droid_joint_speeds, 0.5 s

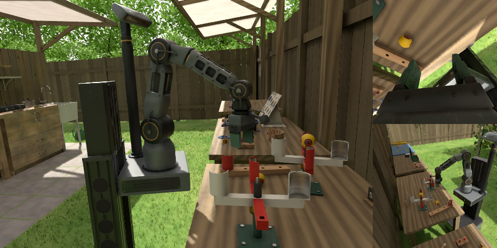R joints 29 4 120 -1 56 21, 373 -174 218, 0 -1 -100, -76 -65 1, 66. Torso joints 487. Base. Camera 124 -1038 468, 6 98 -19, 100 -7 -5

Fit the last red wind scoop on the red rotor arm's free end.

[-0.47, -0.14, 0.29, 0.02, -0.14, 1.18, 0.30, 0.000, 0.000, 0.000, 0.000]
